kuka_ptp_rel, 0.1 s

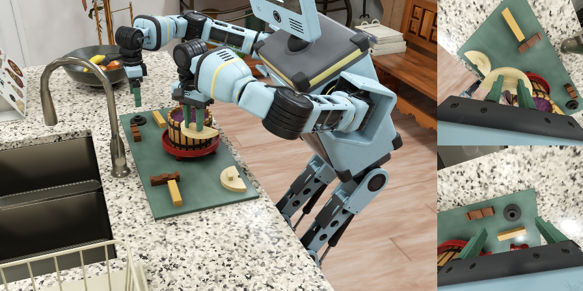R joints 135 31 -99 71 -76 95 -140, 611 -227 116, 0 1 -100, -1 -100 -1, 102. L joints 139 31 -87 92 -71 102 -79, 504 144 178, -1 0 -100, 61 -79 0, 29. Torso joints 389. Base. Camera 801 1272 814, -27 -81 -52, -95 31 0

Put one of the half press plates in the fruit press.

R: PTP_REL {A1 -0.07, A2 0.05, A3 -0.02, A4 0.06, A5 -0.02, A6 -0.05, A7 0.01}
L: PTP_REL {A1 1.00, A2 -2.01, A3 -0.91, A4 -0.68, A5 1.51, A6 -0.94, A7 8.56}
L: GRIP(17.7)
